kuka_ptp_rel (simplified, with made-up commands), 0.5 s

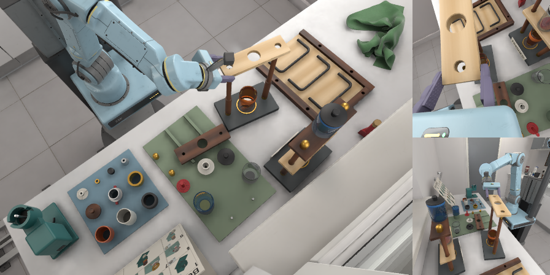R joints -21 11 -5 99 41 65 72, 510 274 328, 18 78 -61, 97 -23 0, 61. Torso joints 459. Base. Camera 853 -21 1055, -31 18 -93, 61 79 -5

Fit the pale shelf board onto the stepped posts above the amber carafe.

PTP_REL {A1 0.16, A2 0.97, A3 0.45, A4 2.93, A5 3.12, A6 -2.89, A7 -3.29}
GRIP(51.6)
